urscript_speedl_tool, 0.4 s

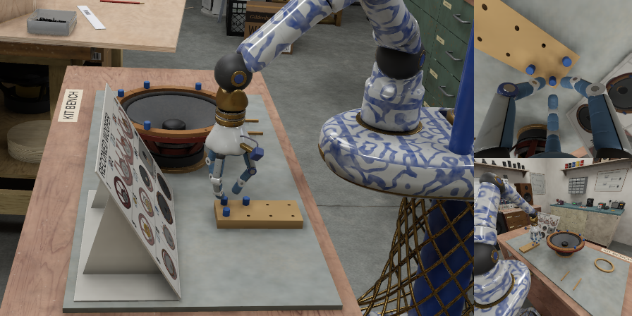R 27 724 1366, 0 100 0, -99 0 -15, 29, tips 0 -22 147, 20 11 147, -19 11 147. Base. Camera 796, 3 43 90, 100 -7 0

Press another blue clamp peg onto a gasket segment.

speedl(in_tool([0.002, 0.001, 0.050, 0.01, -0.01, 0.00]), a=5)
rq_move(203)
set_thumb([0.000, 0.000, 0.000])
set_index([0.000, 0.000, 0.000])
set_middle([0.000, 0.000, 0.000])
set_base([0.000, 0.000, 0.000])
